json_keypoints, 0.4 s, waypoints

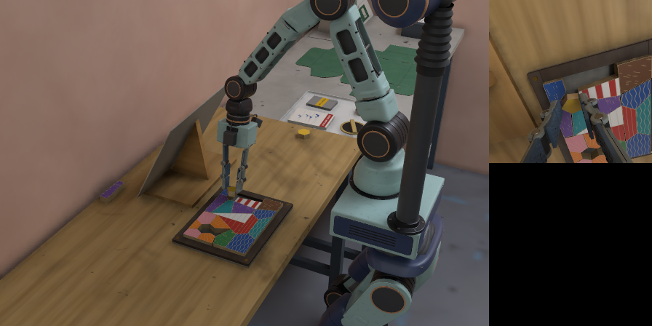R 422 78 68, 0 20 -98, -100 -1 0, 30. Base. Camera -299 1390 1086, 39 -75 -54, -89 -46 -1
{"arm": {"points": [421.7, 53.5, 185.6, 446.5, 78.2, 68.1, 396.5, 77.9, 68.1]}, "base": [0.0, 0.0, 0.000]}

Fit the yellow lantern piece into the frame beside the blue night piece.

{"arm": {"points": [422.6, 55.9, 176.6, 444.2, 79.2, 58.8, 399.8, 78.9, 59.0]}, "base": [0.2, 0.2, 0.000]}
